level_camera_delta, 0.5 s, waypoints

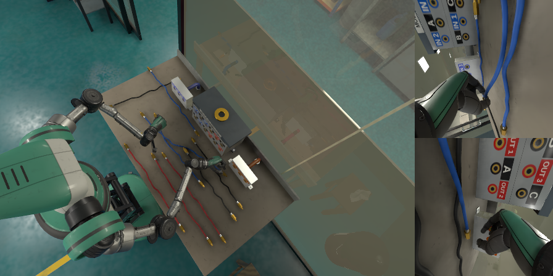R 206 1300 310, 67 58 -47, 56 2 83, 6, tips 15 32 124, 15 62 125, 6 44 74, -10 40 66, -22 39 59. L -189 1312 618, -36 58 73, -90 -1 -44, 0, tips 16 -37 124, 16 -58 125, 7 -44 64, -10 -42 57, -22 -41 52. Base. Camera 1354, 8 93 36, 100 -9 0

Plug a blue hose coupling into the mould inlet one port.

R491520507502508500501t500500500i500501500m500500500r500500499l500500500 L500500499t501495499i501505499m500500500r500500500l500500500 B500500500
